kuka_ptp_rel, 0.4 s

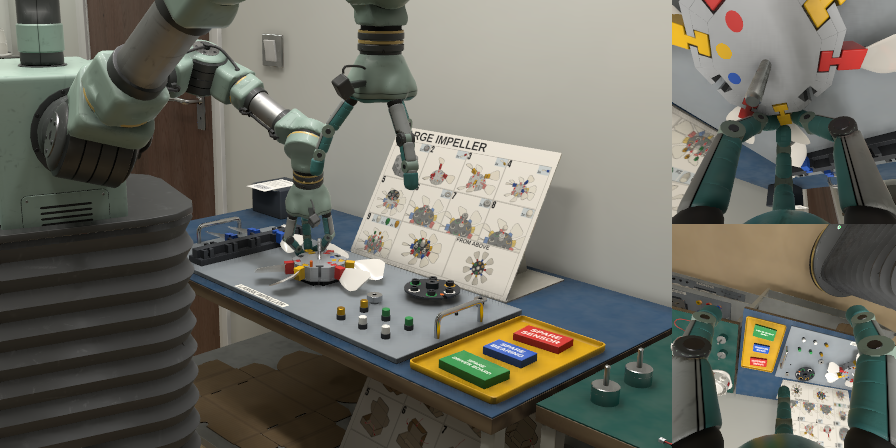R joints -17 132 25 111 -79 93 95, 389 -348 342, 0 0 -100, 0 100 0, 142, tips 0 -82 147, 71 41 147, -71 41 147. L joints 98 27 -121 94 -121 85 -125, 543 202 54, 10 22 -97, -97 -19 -15, 10, tips 0 18 147, 8 -9 145, -7 -5 144. Torso joints 356. Base. Camera -177 -1342 584, 43 86 -27, 89 -45 0

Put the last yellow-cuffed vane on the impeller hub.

R: PTP_REL {A1 0.16, A2 -0.09, A3 -0.05, A4 0.13, A5 -0.04, A6 0.03, A7 0.03}
L: PTP_REL {A1 2.22, A2 0.81, A3 0.10, A4 1.23, A5 1.03, A6 1.23, A7 -1.05}
L: GRIP(29.0)
L: SET_thumb({thumb_x 0.0, thumb_y 3.9, thumb_z -0.3})
L: SET_index({index_x 10.7, index_y -3.2, index_z 1.8})
L: SET_middle({middle_x -8.6, middle_y -4.6, middle_z 1.9})
